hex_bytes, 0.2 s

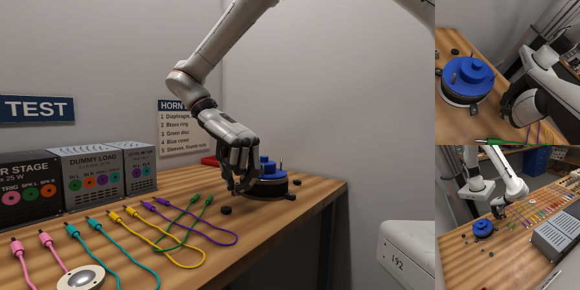R 49 182 585, 1 100 0, 88 -1 -48, 5, tips 22 52 176, 33 78 178, 9 80 178, -14 60 82, -30 58 74. Base. Camera 1038, 0 14 99, 100 0 0

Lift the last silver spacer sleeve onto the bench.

7F98018F47FC7FC80FFFF800800800800800800800800800800800800800800800800800800
